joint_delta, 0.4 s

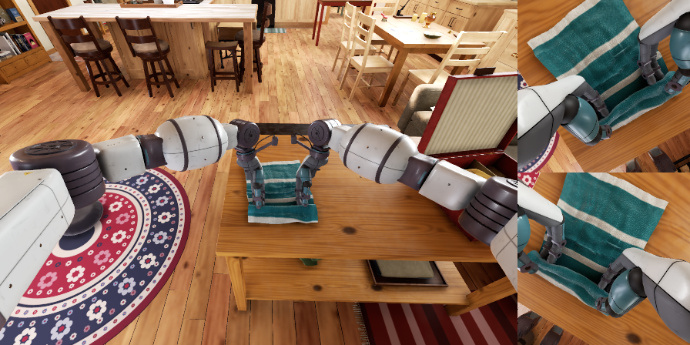R joints 85 36 -75 77 85 -91 40, 677 -160 824, -80 11 -59, 60 6 -80, 21, tips 22 38 153, 30 79 155, 6 80 155. L joints 95 24 -92 75 94 -82 51, 668 -2 824, -80 -10 -59, -60 7 80, 21, tips 22 -38 153, 30 -78 154, 6 -80 155. Torso joints 483. Base. Head 0 45. Camera 193 0 1449, 71 0 -71, 0 -100 0

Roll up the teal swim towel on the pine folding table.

R506485502468501495483502t500500500i500500500m499505501 L502486505467504492480503t499501500i500499500m499496501 B500500500
